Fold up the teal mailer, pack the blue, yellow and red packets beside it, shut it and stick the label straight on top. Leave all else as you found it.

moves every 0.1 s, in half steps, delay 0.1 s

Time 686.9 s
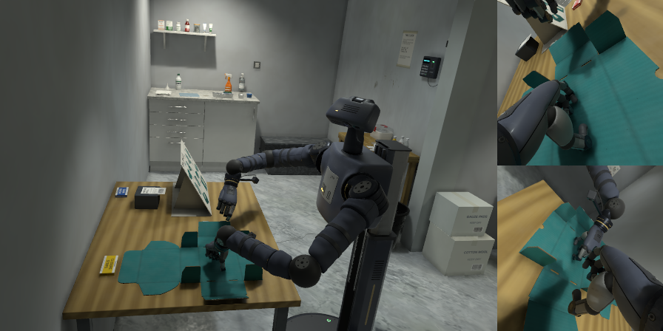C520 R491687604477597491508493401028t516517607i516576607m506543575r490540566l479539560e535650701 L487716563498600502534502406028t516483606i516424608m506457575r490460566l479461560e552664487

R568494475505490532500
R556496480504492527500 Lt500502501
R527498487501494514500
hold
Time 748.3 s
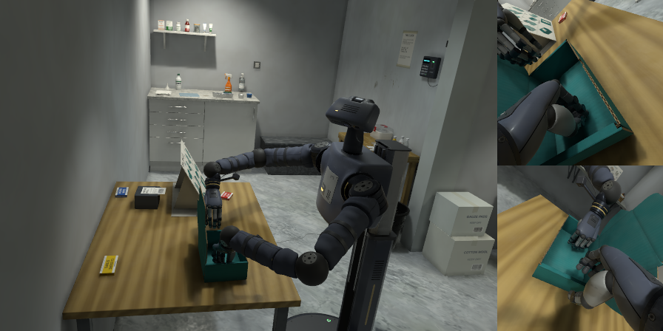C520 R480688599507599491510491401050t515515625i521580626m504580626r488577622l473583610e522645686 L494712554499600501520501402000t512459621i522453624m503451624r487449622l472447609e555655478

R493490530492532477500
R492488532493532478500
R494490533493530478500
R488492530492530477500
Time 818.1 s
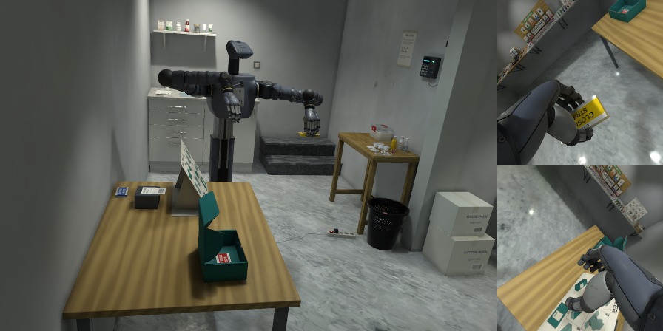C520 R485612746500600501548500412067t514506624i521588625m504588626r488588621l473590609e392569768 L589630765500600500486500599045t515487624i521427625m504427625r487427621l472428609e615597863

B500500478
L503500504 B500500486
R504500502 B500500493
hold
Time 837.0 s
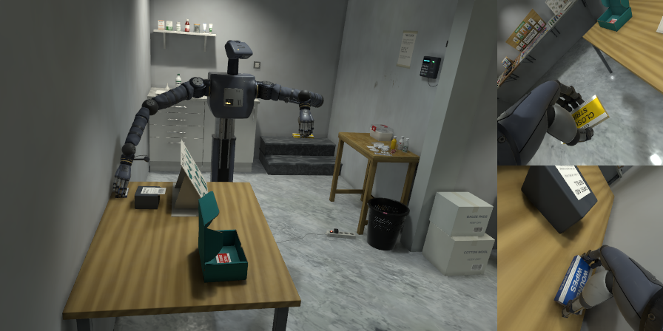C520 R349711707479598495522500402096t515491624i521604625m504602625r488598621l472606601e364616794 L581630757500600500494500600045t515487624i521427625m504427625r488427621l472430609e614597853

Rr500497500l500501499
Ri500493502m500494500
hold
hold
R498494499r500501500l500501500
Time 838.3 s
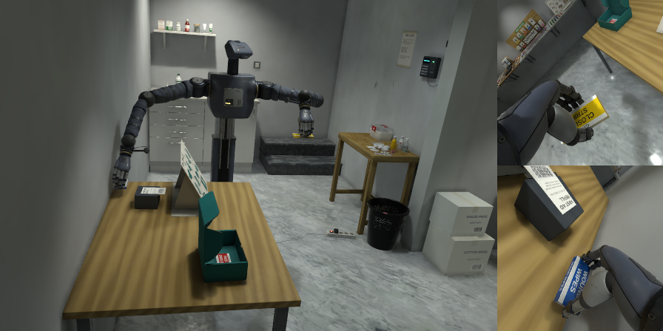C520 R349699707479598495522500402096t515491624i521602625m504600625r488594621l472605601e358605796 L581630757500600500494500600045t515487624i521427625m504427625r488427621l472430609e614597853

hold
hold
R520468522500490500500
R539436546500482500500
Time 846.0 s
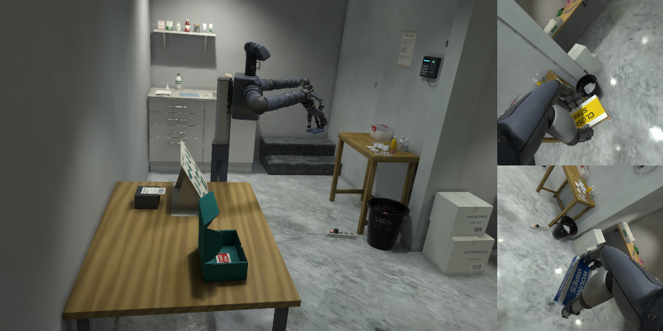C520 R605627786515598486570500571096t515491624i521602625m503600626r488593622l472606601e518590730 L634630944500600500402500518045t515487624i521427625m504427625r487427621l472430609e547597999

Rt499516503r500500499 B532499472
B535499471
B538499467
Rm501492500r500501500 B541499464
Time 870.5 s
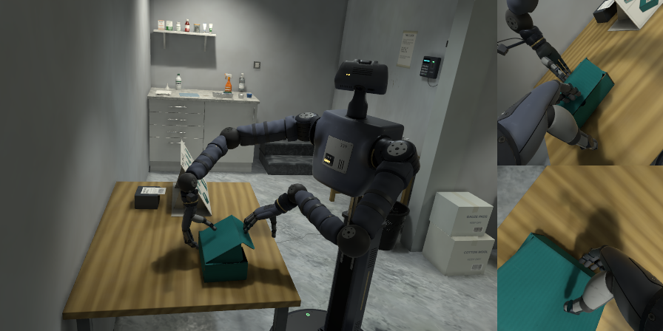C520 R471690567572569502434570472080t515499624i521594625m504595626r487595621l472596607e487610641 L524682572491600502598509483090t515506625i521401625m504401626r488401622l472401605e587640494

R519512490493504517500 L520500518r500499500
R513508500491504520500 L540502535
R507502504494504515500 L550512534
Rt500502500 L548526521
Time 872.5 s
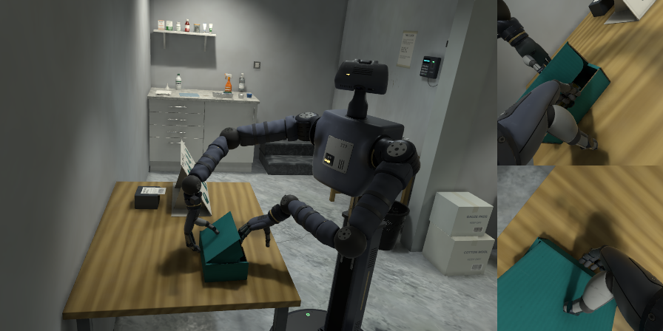C520 R474691564571571501432568472081t515498624i521594625m504595626r487595621l472596607e487610640 L519694575492600502598508483090t515506625i521401625m504401625r487401621l473402605e586644498

R505508503495504513500 L498498499r499494499
R509508505494504520500 L502498501m500501500
R512510504491506525500t499508501 L506496501r500495499
R513512505489506528500 L511494501l500499500
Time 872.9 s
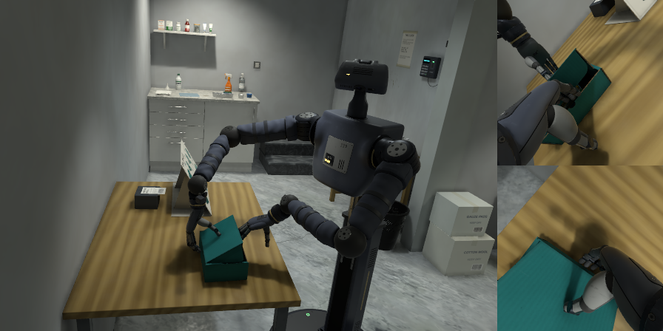C520 R474692565563578497425560472081t515498624i521594625m504595626r487595621l472596607e487609643 L519694575492600502598508483090t515506625i521401625m504400625r487399621l472401605e586644498

R514514503489506528500 L517492502
R515516501489506528500 L524486506
R515516501491508529500t501507501 L530472507
R513514500491508529500 L533460502e500490487
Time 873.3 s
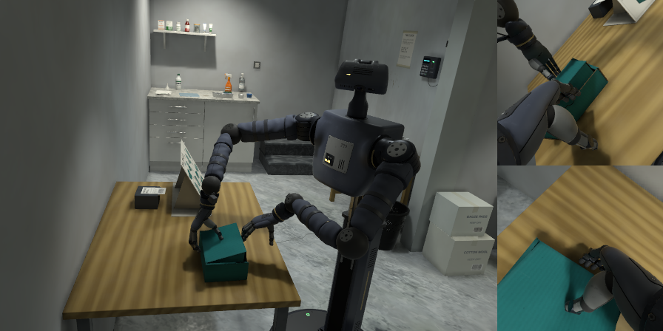C520 R476694565546588488414542472078t513501625i521594625m504595626r487595621l472596607e488608650 L524692576491600502598509483090t515506625i521401625m504401625r487397621l472400605e588644498

R509510500490506527500 L529450475r500503501e506474467
R507510499491506525500t503502500 L521448452r500504501
R506508497495504518500 L510464460r500504501
Rt503500500
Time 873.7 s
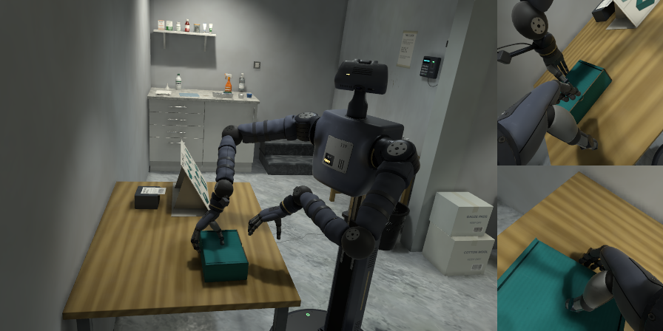C520 R477696565529594481406524474076t514503625i521594625m504595626r487595621l472596607e489611654 L529682570491600502598509483090t515506625i521401625m504401625r487399621l472400605e590640492

R500504500498502504500t503500500
Rt503499500
hold
R503504499t502499500 L501500498
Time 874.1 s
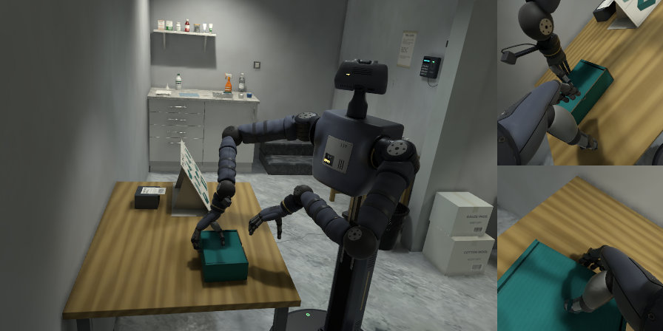C520 R477696565527594480406522474078t516502625i521594625m504595626r487595621l472596607e489612654 L529681570491600502598509483090t515506625i521401625m504401625r487400621l472400605e590639490

hold
Rt501499500
R500496500 L482492495506498506500t500492500i500509500m500509500r500509500l500501500
R496482500t500499500e496484500 L452480488518492514500t500489500i500512500m500513500r500513500l500503502
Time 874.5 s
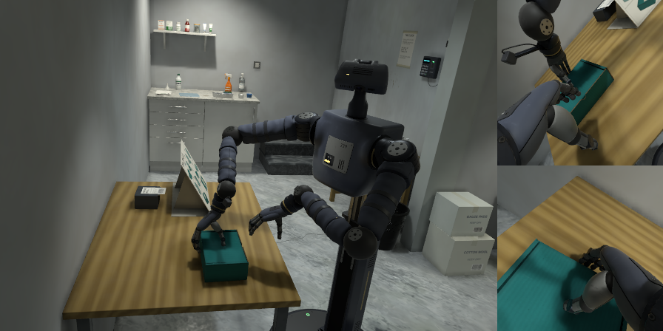C520 R478697565527594480406522474079t517500624i521594625m504595626r487595621l472596607e489612654 L529681570491600502598509483090t515506625i521401625m504401625r487400621l472400605e590639490

R490454506t499499500 L432472479525488520500t500489500i500511500m500513501r500512500
R490426519 L424470473528486524500t500490500i500511500m500512501r500512500l500501501
R494418524501492503500t499500500 L426470460527486526500t500490500i500512500m500512500r500512500l501503501e528504486
R500430518502478505500t499500500 L430470444526484528500t500490500i500511500m500512500r500512500l501508503e534504482
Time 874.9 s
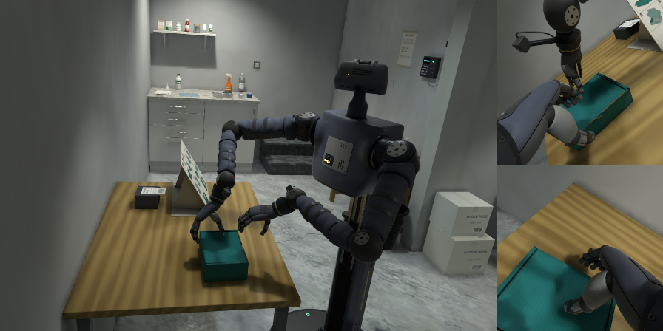C520 R476685567526594480406521474080t516499624i521594625m504595626r487595621l472596607e489606658 L514675565476595518597526495060t515492625i521416626m504417626r487416621l472403606e594640488

R503442511500468509500 L438474426522482527500t500491500i500512500m500511500r500512500l501508503
R503444506502464510500 L447480413518482526500t500491500i500505500m500505500r500505500l500511502
R503444506501462512500 L456484404515482526500t500491500i500506500m500504500r500505500l500514501
R503444506499462511500 L461486398513482527500t501492498i500506499m500504499l500516500
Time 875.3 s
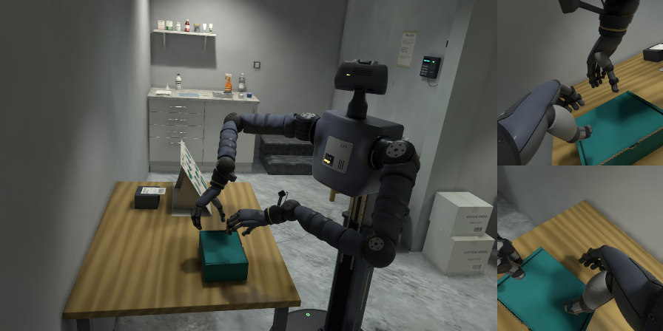C520 R476672570524596487413515453080t515499624i521594625m504595626r487595621l472596607e490599665 L500670549455585528590543511037t515481625i521428626m504429626r487428622l473415610e602641485

R504444509500464509500e507466524 L474492396509482525500t500499500i500502500m500502500l500500499e555518495
R504444509502464510500 L489498392504482522500t500493498i500504499m500503499l500503500e558516497
R505444507501464512500 L500502389500482521500t501482496i500509498m500504499l500504500
R505444507501464512500 L506504387499484520500t499500500i500499500m500499500
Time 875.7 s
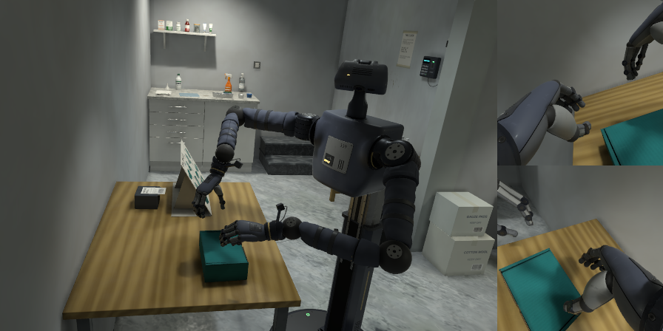C520 R477661572519598493428509431080t515499624i521594625m504595626r487595621l472596607e491592670 L495668527438574525578557525026t515474624i521433625m504432625r487430621l473423609e614644483

R504444509500464509500 L514504392497484519500
R504444509500464509500 L525508393495484518500l500501500
R504444509501462512500 L531510394494486515500t500505501
R504444509501462512500 L535510396492486514500
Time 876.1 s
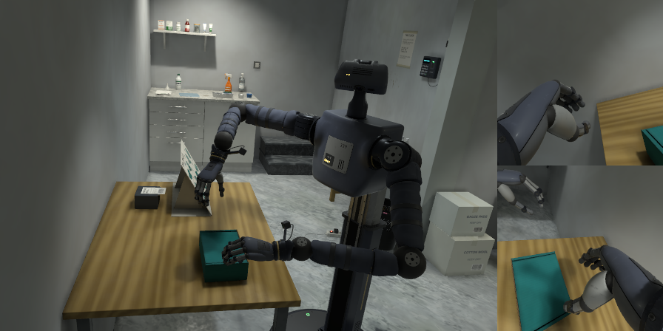C520 R477649574512599497448504415080t515499624i521594625m504595626r487595621l472596607e494588675 L498669503427566516567567531029t514475624i521431625m504431625r487430621l473428609e627650487

R505444507502464510500 L542510400491486513500
R504446509502464510500 L551514405489488512500
R504444509501464512500 L557514406487488511500
R504446509499464511500 L561514408488488510500
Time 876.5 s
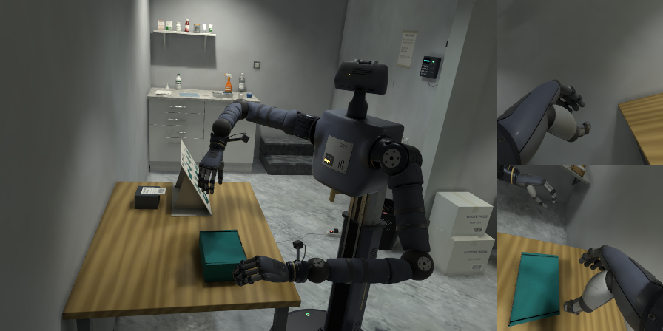C520 R478637576505600500473501404080t515499624i521594625m504595626r487595621l472596607e495585678 L508671481420560505558575532030t515476624i521431625m504431625r487430621l472428609e638657495

R502458508501472507500 L566512410486490509500
R503478504501486503500 L572510416486492506500e528518540
L576510421484492505500e526514536
R500500500 L578510421484492505500e523510528
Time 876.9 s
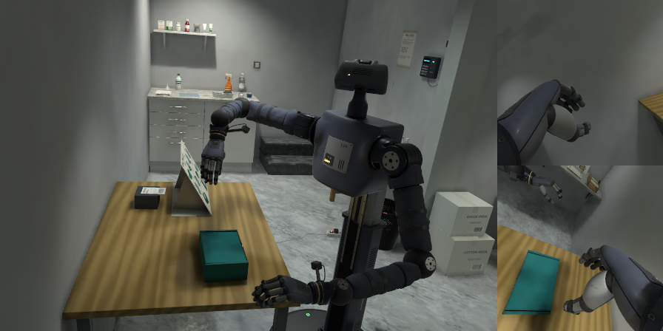C520 R479630577500600500489500401080t515499624i521594625m504595626r487595621l472596607e496584679 L523673462417555494552581527030t515476624i521431625m504431625r487430621l472428609e645661504

R499502502500500500500 L582508426484492505500e524504519
L588506433483494502500e529498513
R500500500 L590504437482496500500e532494508
L592504438482496500500e530492503
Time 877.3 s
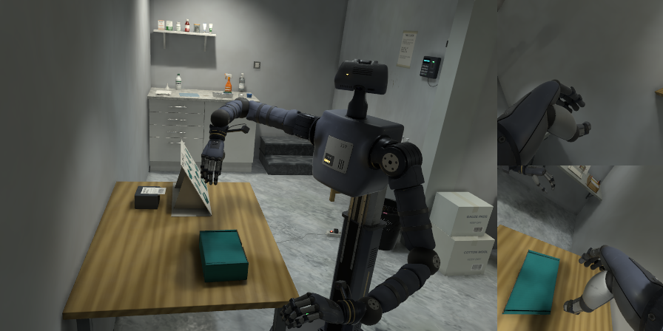C520 R479630577500600500489500401080t515499624i521594625m504595626r487595621l472596607e496584679 L541675447416552483549585519030t515476624i521431625m504431625r487430621l472428609e651662509

L573502453486496501500
L536500476
hold
hold
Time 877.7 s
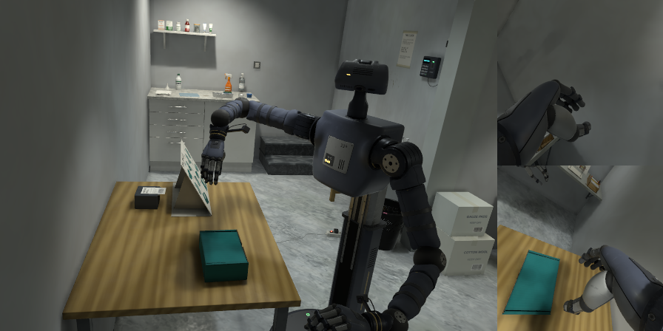C520 R479630577500600500489500401080t515499624i521594625m504595626r487595621l472596607e496584679 L553675439416550477548587513030t515476624i521431625m504431625r487430621l472428609e655661509

hold
hold
hold
L501500503
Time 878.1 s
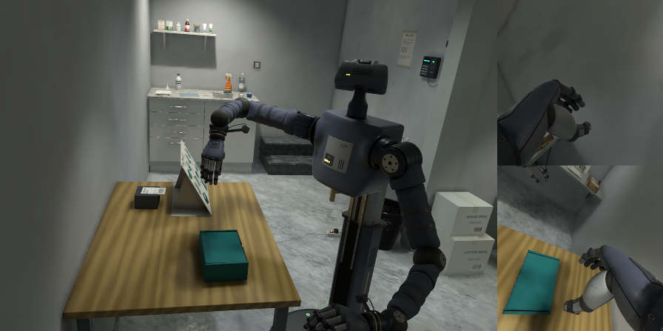C520 R479630577500600500489500401080t515499624i521594625m504595626r487595621l472596607e496584679 L553675439416550477548587513030t515476624i521431625m504431625r487430621l472428609e655661509

hold
R500500500
hold
hold
B497500498
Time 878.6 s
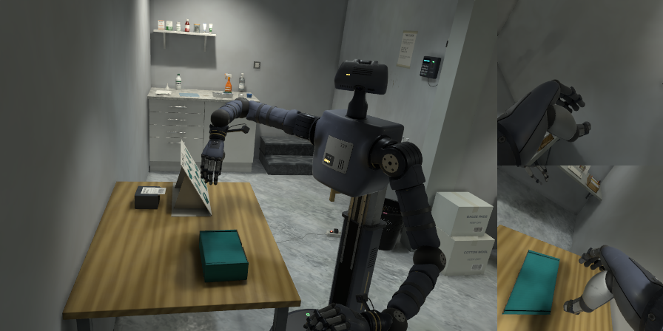C520 R479630577500600500489500401080t515499624i521594625m504595626r487595621l472596607e496584679 L553675439416550477548587513030t515476624i521431625m504431625r487430621l472428609e655661509

B490500492
B479500484
B467501474
R507496508 B457501466
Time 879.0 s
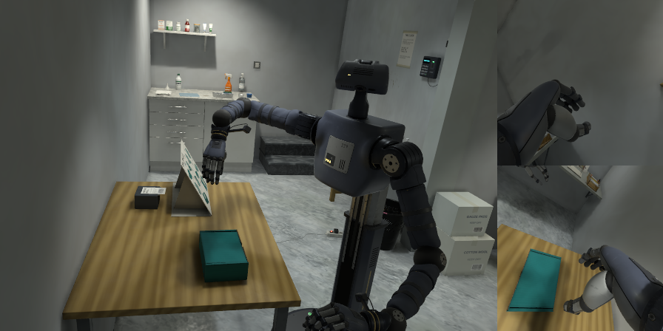C520 R481630581501600500487501401080t515499624i521594625m504595626r487595621l472596607e501584683 L552676442416550479549587513030t515476624i521431625m504431625r487430621l472428609e657661511

L503494506 B449502460
R504498505 B442502456
B436503451
B433503450
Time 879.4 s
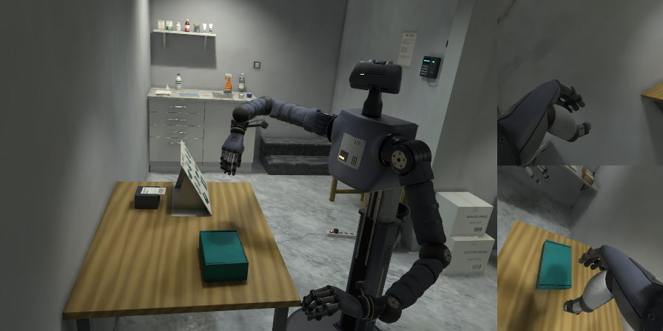C520 R498630608500600500476500403080t515499624i521594625m504595626r487595621l472596607e529584706 L553675461414550488549587507030t515476624i521431625m504431625r487430621l472428609e665661517

B432503449
B433503451
B436503452
B441503456
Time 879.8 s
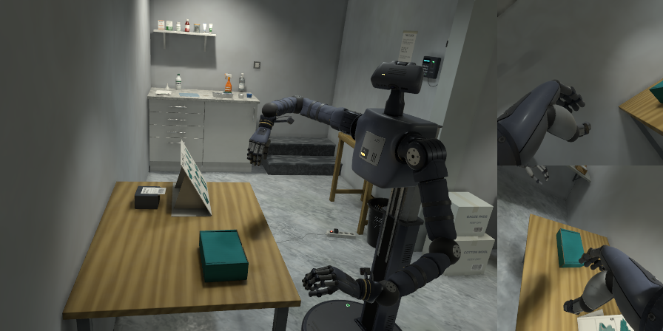C520 R526630639500600500461500408080t515499624i521594625m504595626r487595621l472596607e571584732 L558675486413550501550587499030t515476624i521431625m504431625r487430621l472428609e676661525

B448502461
B456502468
B465501475
B476501483
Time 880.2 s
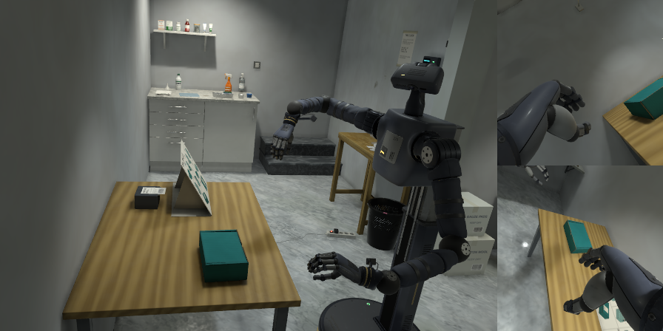C520 R551630661500600500451500413080t515499624i521594625m504595626r487595621l472596607e607584748 L565675505414550512549587493030t515476624i521431625m504431625r487430621l472428609e686661529

R494502494 L497502496 B488501492
B499501496
B509501494
B518500486
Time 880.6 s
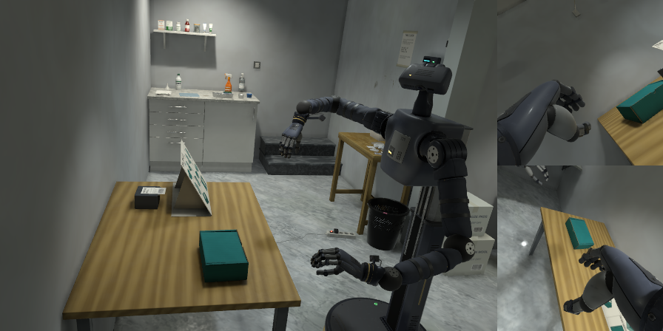C520 R559629666500600500448500415080t515499624i521594625m504595626r487595621l472596607e617584751 L567675510414550515549587492030t515476624i521431625m504431625r487430621l472428609e690661530

B527500477
R497502505 B534500470
L495502502 B542499464
B549498458
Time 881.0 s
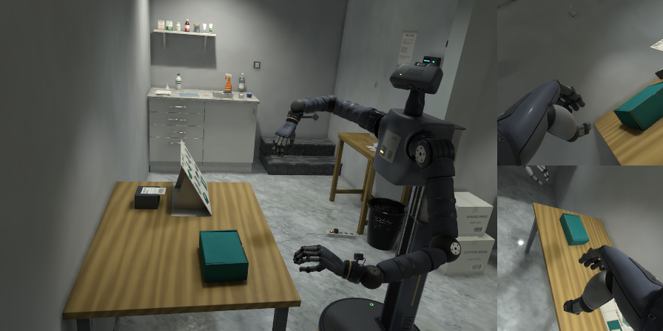C520 R550630671500600500443500418080t515499624i521594625m504595626r487595621l472596607e613584753 L551675515415550519548587489030t515476624i521431625m504431625r487430621l472428609e674661529

L496502503 B555498454
B560498451
B565497447
B568496443
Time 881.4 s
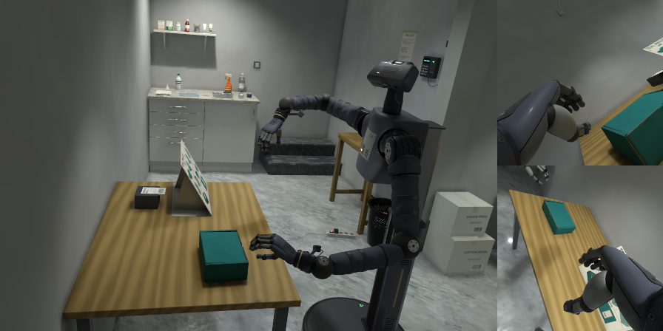C520 R534630687500600500433500425080t515499624i521594625m504595626r487595621l472596607e607584760 L514675532418550530547587483030t515476624i521431625m504431625r487430621l472428609e639661530

B570496442
B572496443
R501500503 L499498502 B572496443
B571496443
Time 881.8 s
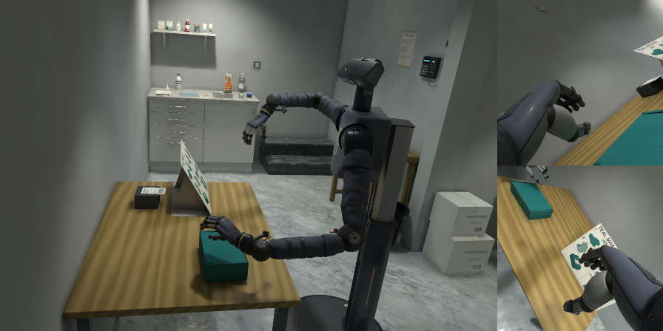C520 R516630710500600500422500438080t515499624i521594625m504595626r487595621l472596607e600584770 L470675560425550543543587476030t515476624i521431625m504431625r487430621l472428609e593661537

B569496445
B566496448
B562497452
B557497457
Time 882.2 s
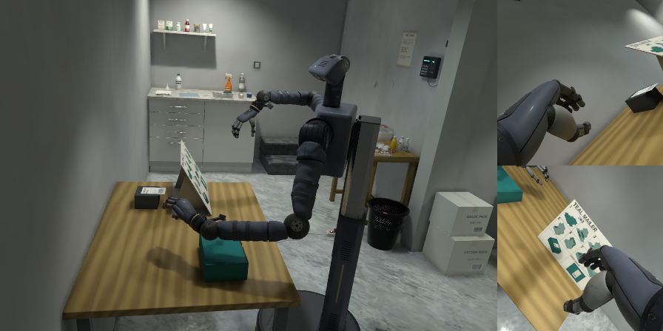C520 R502630736500600500412500452080t515499624i521594625m504595626r487595621l472596607e595584780 L432675596433550555539587469030t515476624i521431625m504431625r487430621l472428609e549661552

B551498461
R504498497 L504498497 B544498466
B537498472
B529499477
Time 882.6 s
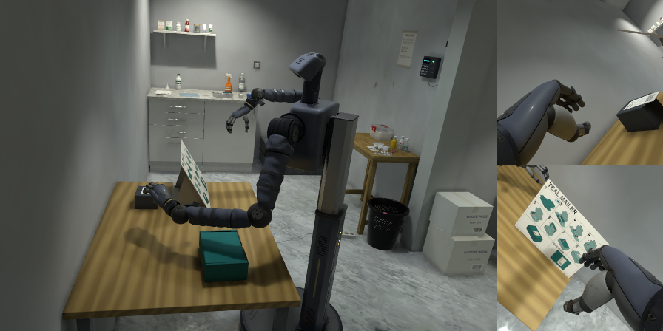C520 R493630756500600500407500463080t515499624i521594625m504595626r487595621l472596607e592584789 L407675625440550563535587464030t515476624i521431625m504431625r487430621l472428609e519661568

L504498497 B521499486
R500498496 L503498495 B512499493
hold
hold
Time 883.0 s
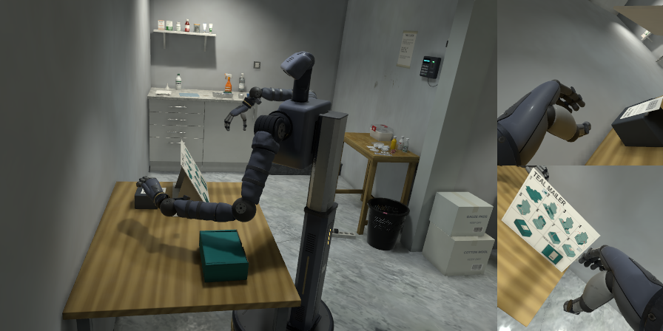C520 R490630765500600500406500467080t515499624i521594625m504595626r487595621l472596607e590584792 L398675638443550565533587462030t515476624i521431625m504431625r487430621l472428609e506661576

hold
hold
hold
R499500502
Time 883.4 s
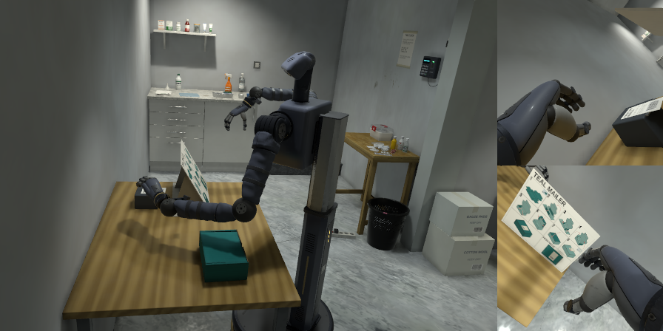C520 R491630764500600500406500467080t515499624i521594625m504595626r487595621l472596607e590584792 L399675637443550566533587463030t515476624i521431625m504431625r487430621l472428609e506661575

hold
hold
hold
hold
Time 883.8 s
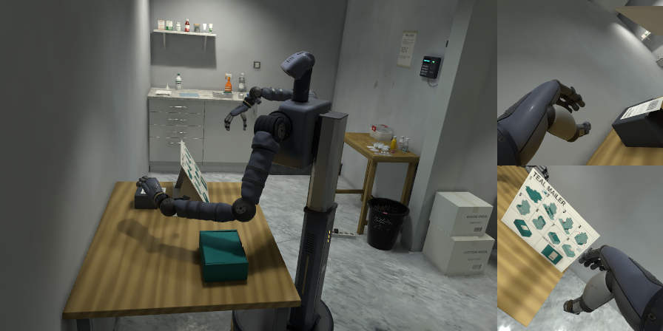C520 R491630764500600500405500467080t515499624i521594625m504595626r487595621l472596607e590584792 L398675638443550566533587462030t515476624i521431625m504431625r487430621l472428609e506661576

L518514526500510500500
L539528550500518500500
L549534560500522500500
L549532560500522500500
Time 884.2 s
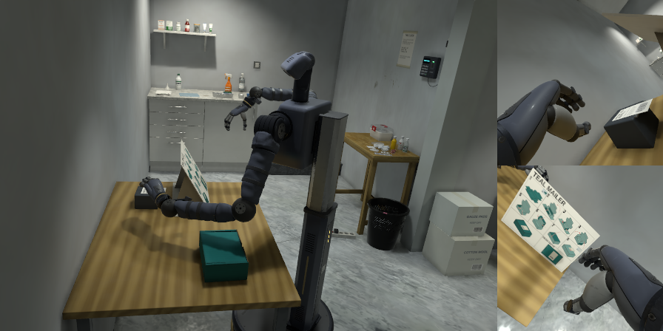C520 R491630764500600500405500467080t515499624i521594625m504595626r487595621l472596607e590584792 L402678643448550569530587460030t515476624i521431625m504431625r487430621l472428609e507662577

L547532561500522500500
L543532559500522500500
L529532556500518500500
L510534553498510499500
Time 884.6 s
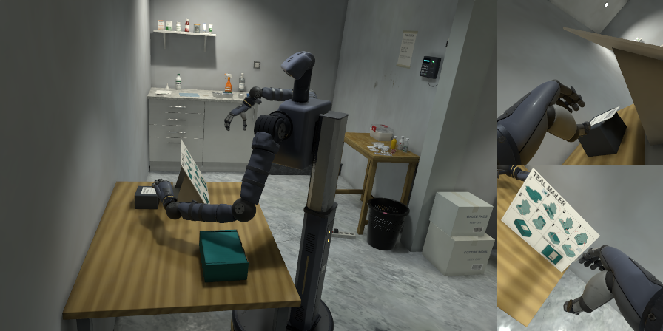C520 R491630764500600500405500467080t515499624i521594625m504595626r487595621l472596607e590584792 L413685656459550577523587456030t515476624i521431625m504431625r487430621l472428609e506664581

L494532549
L485528542500502500500
L489518526
hold
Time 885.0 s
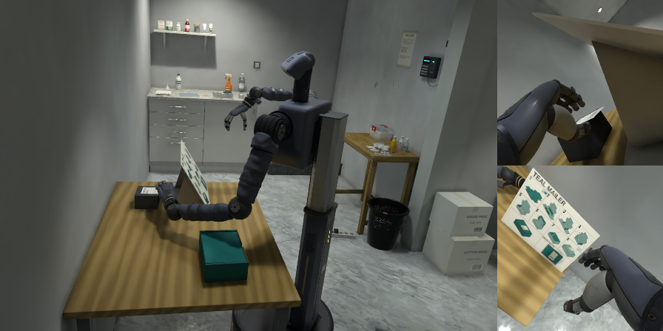C520 R491630764500600500405500467080t515499624i521594625m504595626r487595621l472596607e590584792 L413692667463550578521587455030t515476624i521431625m504431625r487430621l472428609e502665589

hold
hold
L500500500
L496502503
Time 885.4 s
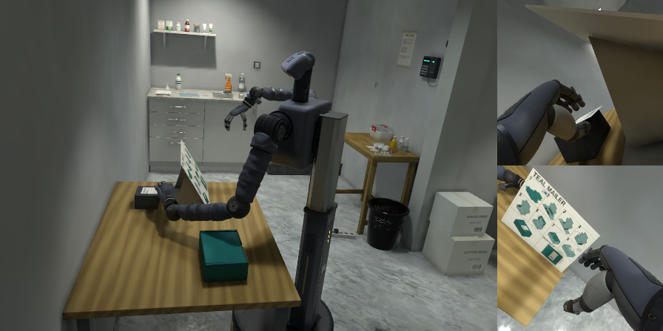C520 R491630764500600500405500467080t515499624i521594625m504595626r487595621l472596607e590584792 L413692668463550579521587455030t515476624i521431625m504431625r487430621l472428609e501666590

L492510514
L487516525
L485514533
L484508534
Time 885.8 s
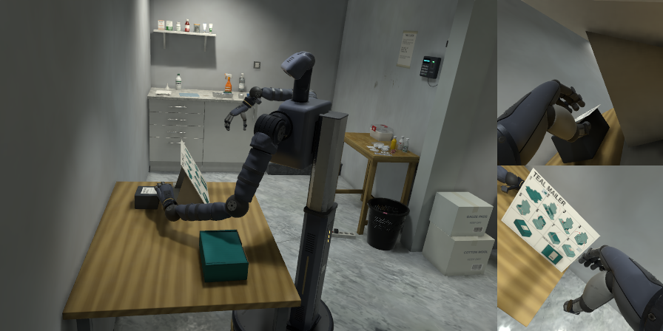C520 R491630764500600500405500467080t515499624i521594625m504595626r487595621l472596607e590584792 L411694671463550579521587455030t515476624i521431625m504431625r487430621l472428609e499666593

L484504534
L485500533
L490500522
hold
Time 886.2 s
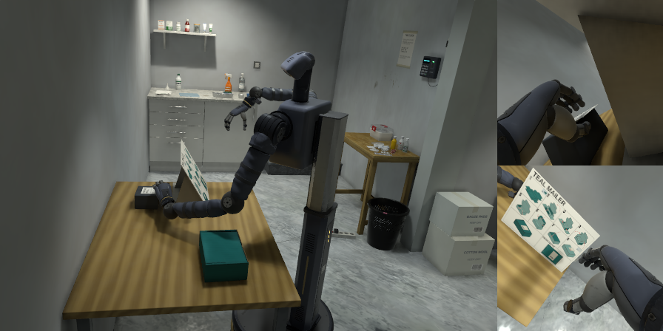C520 R491630764500600500405500467080t515499624i521594625m504595626r487595621l472596607e590584792 L408695678463550579521587455030t515476624i521431625m504431625r487430621l472428609e495665600

hold
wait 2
Lt500495500i500503500m500504500r500504500l500504500
Li500504500m500505500r500505500l500505500
Lt500495500i500504500m500505500r500505500l500505500
